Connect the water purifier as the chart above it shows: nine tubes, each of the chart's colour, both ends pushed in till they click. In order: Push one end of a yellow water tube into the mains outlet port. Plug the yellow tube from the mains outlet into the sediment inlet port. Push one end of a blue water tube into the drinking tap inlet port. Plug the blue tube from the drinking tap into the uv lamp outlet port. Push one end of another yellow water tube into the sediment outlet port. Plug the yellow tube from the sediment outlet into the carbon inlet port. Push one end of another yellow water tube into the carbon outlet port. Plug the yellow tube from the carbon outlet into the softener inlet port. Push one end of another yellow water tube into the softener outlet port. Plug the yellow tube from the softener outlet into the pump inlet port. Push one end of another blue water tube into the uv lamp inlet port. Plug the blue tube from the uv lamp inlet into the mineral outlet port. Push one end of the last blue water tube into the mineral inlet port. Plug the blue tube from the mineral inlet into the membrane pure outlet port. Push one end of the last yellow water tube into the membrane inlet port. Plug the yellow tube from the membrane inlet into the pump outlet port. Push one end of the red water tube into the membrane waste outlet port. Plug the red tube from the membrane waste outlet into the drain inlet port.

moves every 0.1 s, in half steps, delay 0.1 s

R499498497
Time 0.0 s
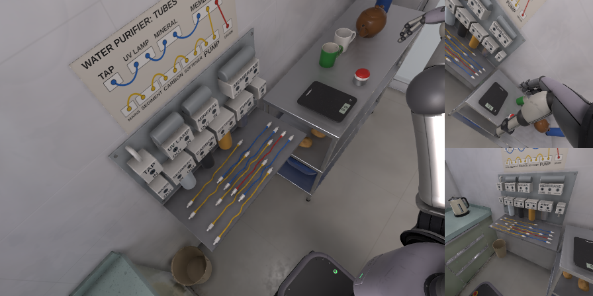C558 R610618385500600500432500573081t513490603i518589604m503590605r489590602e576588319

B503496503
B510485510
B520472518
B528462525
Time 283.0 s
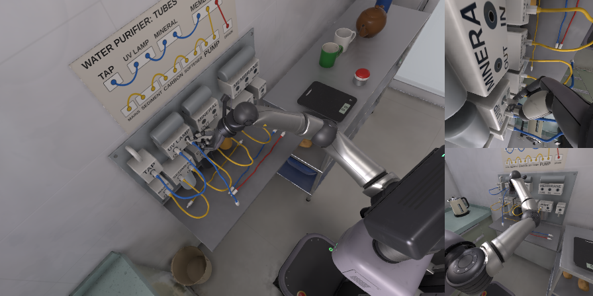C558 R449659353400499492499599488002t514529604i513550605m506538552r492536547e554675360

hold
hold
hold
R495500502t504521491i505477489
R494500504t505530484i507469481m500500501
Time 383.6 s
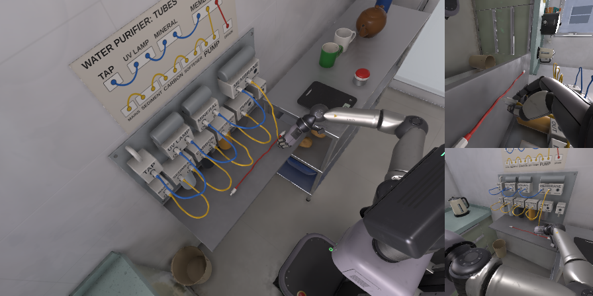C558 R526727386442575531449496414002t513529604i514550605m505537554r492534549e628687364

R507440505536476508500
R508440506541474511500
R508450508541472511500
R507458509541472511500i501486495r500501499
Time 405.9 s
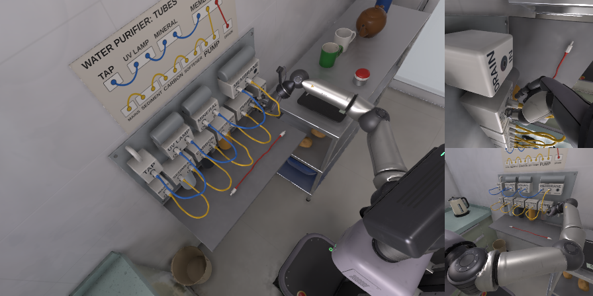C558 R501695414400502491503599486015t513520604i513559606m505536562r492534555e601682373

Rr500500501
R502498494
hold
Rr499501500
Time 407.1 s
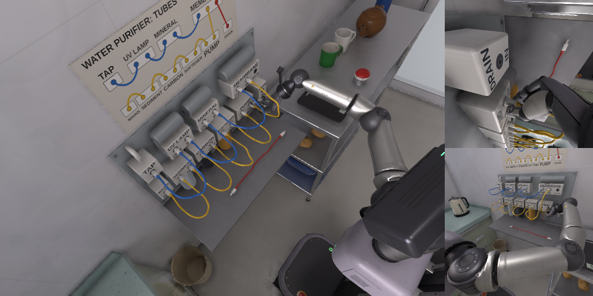C558 R501695413400503491505599484004t513527605i513550606m505537562r492533555e601682373

Rt501513496i502485495m500500497r500500498
Rt501517495i503482494r500500497
Rm500500497
Rm500500497r500500498
Rt502516494r500500498
Ri503482493m500500497r500500498
hold
Rm500500498r500500498
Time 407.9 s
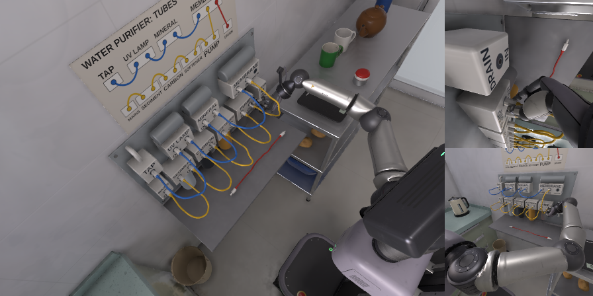C558 R501695413400503491505599484003t513528605i513549606m505537556r492534550e601682373

Rm500500498r500500498
hold
Rm500500498r500501498
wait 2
R496496498t503525490i505474488r499501499
R495496502t505535481i508465478
R491494505t505536481i508464477m500501500r500501499
R490494509m500501499
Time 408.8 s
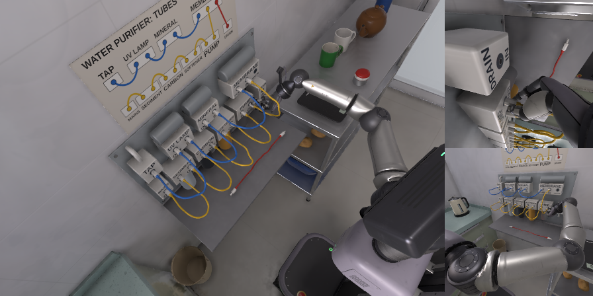C558 R501694413400503491505599484001t512529604i513549606m505537553r491535547e600682373

R486492512r500501500
R486492514t506535481i508463477
R486492514
hold
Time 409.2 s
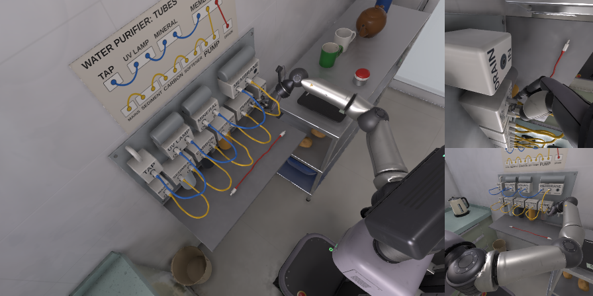C558 R501694414401504491505599484000t510531604i513551607m505538553r491536547e598681373

R492498503
R497500497
R500502494
R503502493
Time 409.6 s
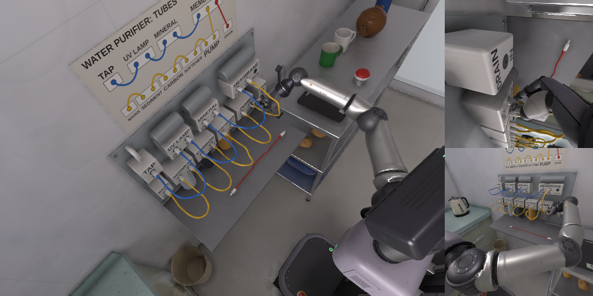C558 R501694414400503491505599484000t510532604i513551607m505538553r491536547e599681373

R503502493i509460476
hold
hold
hold
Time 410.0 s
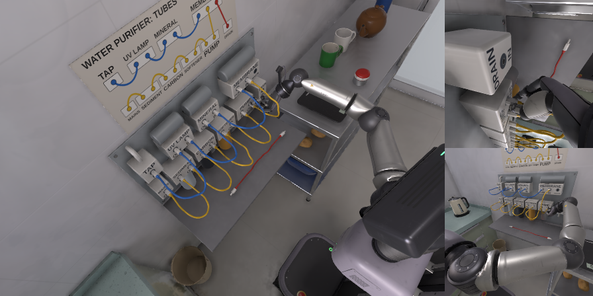C558 R501694414400503491504599484000t511531604i513551607m505538553r491536547e600682373

R499500497t506533482i508462478
R499498497t505524488i506470484m500500502r500499501
Rt503506497i502489495m500499505r500499504
R505498498t502493500i500504498m500497507r501497506
R533496503t501492500i499507499m500499507r500498507
R569496507t501491500i499507499r500499506
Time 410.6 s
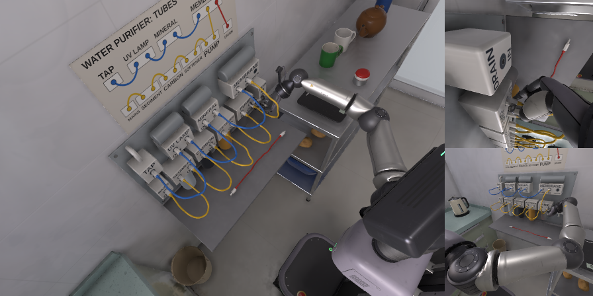C558 R501694414400503491505599484004t512527604i513552605m505536558r492534552e601682373

R607498504504498502500t500495501m500501503
R629502493506496500500t501499500i500501500r500500501
R637508473514490502500t500501500
R638514456523484503500r500500499
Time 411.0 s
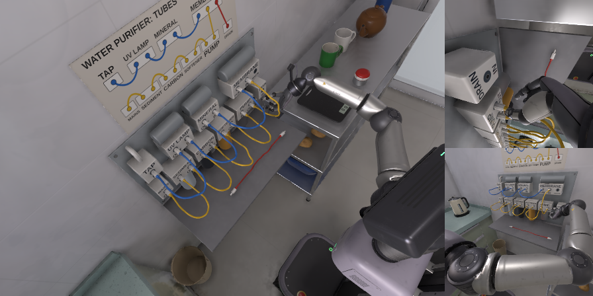C558 R518694414401503490504599486013t513521604i513558605m505537562r491534556e616683369

R628520438531478504500
R616524429536472507500
R594528425541470506500
R573528424543468507500
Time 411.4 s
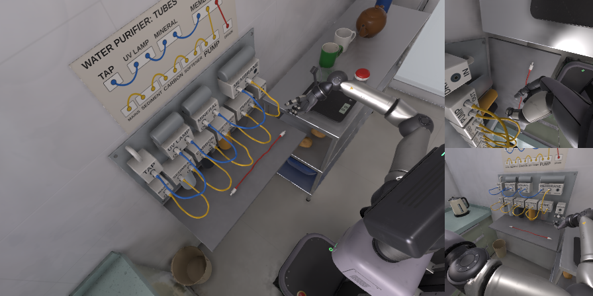C558 R539698405402503479502600504012t512522604i513557605m505537562r491534555e636684359

R545528428543468507500
R520526432543468507500
R492524436541468506500
R470522438541468506500e506496490
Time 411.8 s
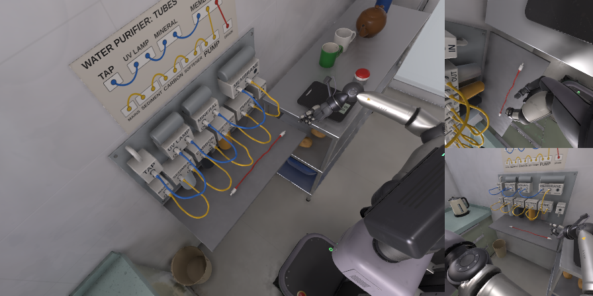C558 R546703393407505464495596527012t512522604i513557605m505537562r491534555e645684351

R454522439543468507500e498496499
R445522440543470507500e492496510
R443522439543470507500
R440520440543470507500
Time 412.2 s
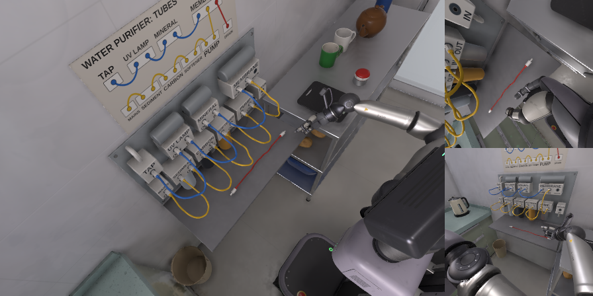C558 R540706383414512450485587547012t512522604i513557605m505537562r491534555e644683352

R441522439543470507500
R441522439543470507500
R441520439543470507500
R441520439543470507500
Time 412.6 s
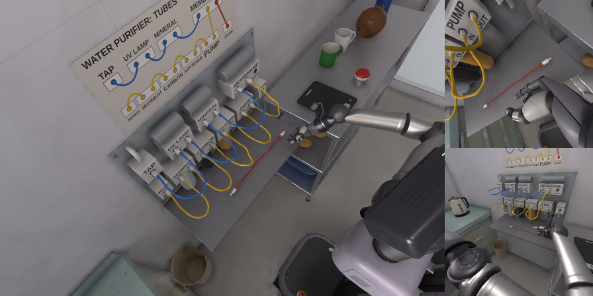C558 R531710373423522440472572563012t512522604i513557605m505537562r491534555e640684355

R441520439543470507500
R441520439543470507500
R441520439543470507500
R441520439543470507500
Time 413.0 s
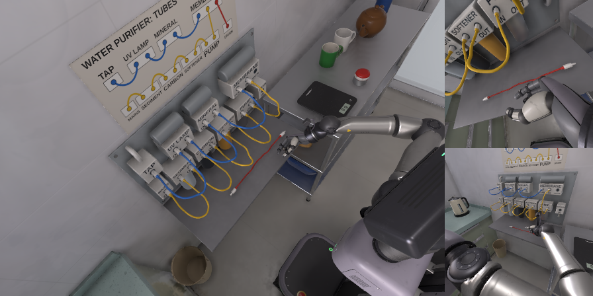C558 R522714363433534435458554572012t512522604i513557605m505537562r491534555e634685360

R441520439543470507500
R442520437543470507500
R442520437543470507500
R442520437543470507500e436518529
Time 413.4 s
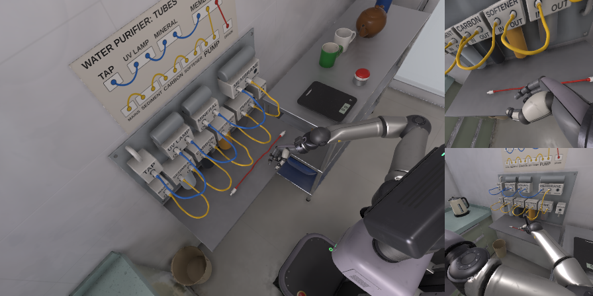C558 R513718353442548434443534575012t512522604i513557605m505537562r491534555e625686365

R442520437543470507500e434522529
R440522436543470507500
R428526439541470506500
R416534447539472505500
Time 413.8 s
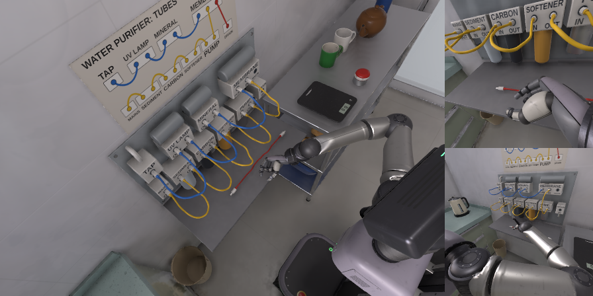C558 R504722343451561438429514569012t512522604i513557605m505537562r491534555e613689370

R403542464531478504500
R396548485522486505500
R393550503512492503500
R398550511e402532496
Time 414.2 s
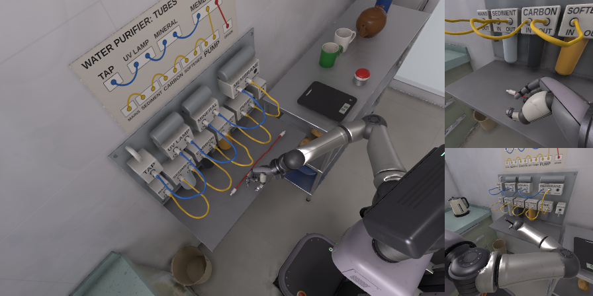C558 R488729338457570443421502561012t512522604i513557605m505537562r491534555e595693373

R426536512
hold
hold
hold
